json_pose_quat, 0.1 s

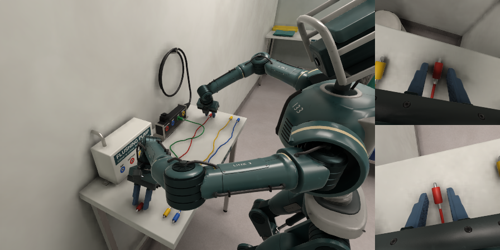R 542 -323 867, 2 -49 -87, -100 -3 -1, 34. L 516 347 868, -3 48 -88, 100 5 -1, 34. Base. Camera 137 697 1508, 40 -74 -55, -88 -47 -1
{"right": {"position": [0.542, -0.323, 0.867], "rotation": [0.176, 0.693, -0.674, 0.187], "gripper": 0.034}, "left": {"position": [0.516, 0.347, 0.868], "rotation": [0.184, -0.670, -0.700, -0.167], "gripper": 0.034}, "base": [0.000, 0.000, 0.000]}

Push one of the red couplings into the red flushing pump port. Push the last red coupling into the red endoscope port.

{"right": {"position": [0.541, -0.323, 0.866]}, "left": {"position": [0.516, 0.349, 0.868]}}
